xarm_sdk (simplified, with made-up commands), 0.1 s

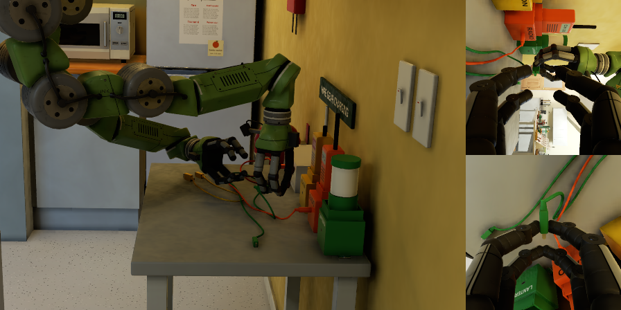R 565 13 88, 0 -1 -100, 60 80 -1, 3, tips 19 -8 146, 18 10 146, -18 4 145, -18 -5 145. L 494 157 101, 56 -83 0, 0 0 100, 28, tips 18 22 147, 18 -22 147, -18 -22 147, -18 22 147. Base. Camera 353 -1448 552, 8 96 -26, 100 -7 3
right.set_servo_cartesian([564.8, 13.0, 88.3, -179.7, 0.2, 143.4])
right.set_gripper_position(19)
right.move_thumb(18.7, -8.3, 145.5)
right.move_index(18.4, 10.5, 146.3)
right.move_middle(-18.4, 3.6, 145.4)
right.move_ring(-18.4, -5.4, 144.9)
left.set_servo_cartesian([494.4, 156.8, 100.5, 90.0, 0.0, 34.2])
left.set_gripper_position(189)
left.move_thumb(18.1, 22.2, 146.5)
left.move_index(18.4, -21.9, 146.8)
left.move_middle(-18.4, -22.2, 146.8)
left.move_ring(-18.4, 22.2, 146.9)
base.move(0.0, 0.0, 0.0)

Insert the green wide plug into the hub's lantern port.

right.set_servo_cartesian([569.0, 68.7, 98.1, -180.0, -0.2, 164.7])
right.set_gripper_position(0)
right.move_thumb(18.6, 22.7, 124.5)
right.move_index(18.4, -35.3, 110.7)
right.move_middle(-18.4, -38.4, 109.5)
right.move_ring(-18.4, 35.6, 112.0)
left.set_servo_cartesian([491.8, 156.2, 98.6, 90.1, 0.0, 34.2])
left.set_gripper_position(188)
left.move_thumb(18.1, 22.0, 146.5)
left.move_index(18.4, -21.9, 147.0)
left.move_middle(-18.4, -22.5, 146.9)
left.move_ring(-18.4, 22.3, 147.1)
